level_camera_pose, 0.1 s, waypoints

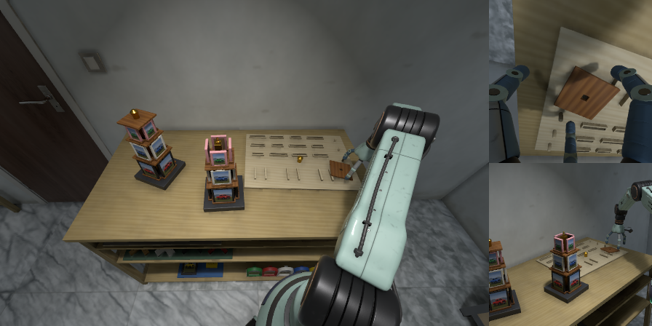R 505 705 614, -9 100 3, -96 -10 25, 129, tips 0 -73 146, 63 36 147, -63 36 146. Base. Head -34 47. Camera 764, 0 73 68, 100 0 0
R626676403491600503404490525129t500500500i500500500m500500500 B500500500 E500500

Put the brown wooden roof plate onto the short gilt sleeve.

R624676408490599501403490522130 E503500
